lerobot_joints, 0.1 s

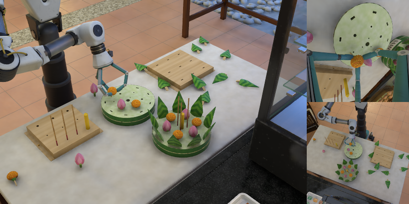R joints 60 26 -98 124 32 -94 101, 465 23 71, 40 0 -92, 92 1 40, 30, tips 0 -21 167, 18 10 167, -19 11 167. Torso joints 455. Base. Camera 1524 -712 1056, -58 52 -62, 67 74 -1
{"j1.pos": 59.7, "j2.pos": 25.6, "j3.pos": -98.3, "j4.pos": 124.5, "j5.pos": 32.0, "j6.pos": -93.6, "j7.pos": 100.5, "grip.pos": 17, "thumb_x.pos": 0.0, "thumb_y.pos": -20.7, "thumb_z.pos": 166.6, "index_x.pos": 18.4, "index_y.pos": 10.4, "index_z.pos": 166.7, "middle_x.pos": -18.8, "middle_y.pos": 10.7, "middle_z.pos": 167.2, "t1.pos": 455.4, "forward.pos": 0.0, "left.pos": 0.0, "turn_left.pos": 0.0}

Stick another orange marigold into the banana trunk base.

{"j1.pos": 58.6, "j2.pos": 25.7, "j3.pos": -101.4, "j4.pos": 125.0, "j5.pos": 23.7, "j6.pos": -94.0, "j7.pos": 102.6, "grip.pos": 8, "thumb_x.pos": 0.0, "thumb_y.pos": -18.4, "thumb_z.pos": 165.8, "index_x.pos": 13.6, "index_y.pos": 8.7, "index_z.pos": 164.7, "middle_x.pos": -13.1, "middle_y.pos": 8.3, "middle_z.pos": 164.3, "t1.pos": 455.4, "forward.pos": 0.0, "left.pos": 0.0, "turn_left.pos": 0.0}
